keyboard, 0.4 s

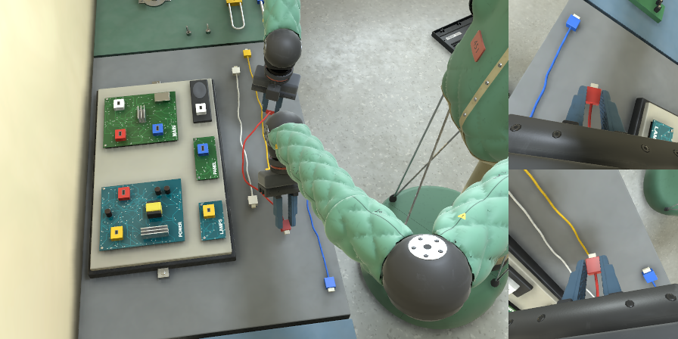R 38 1060 937, -10 99 2, 97 10 -22, 21. L 65 1067 604, 2 79 -61, -93 -21 -31, 21. Base. Camera 1131, 0 82 57, 100 1 0

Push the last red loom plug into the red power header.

R> a77 r23 s18 k9 e18 j7 x21 L> a66 r27 w29 i13 q15 j16 x21
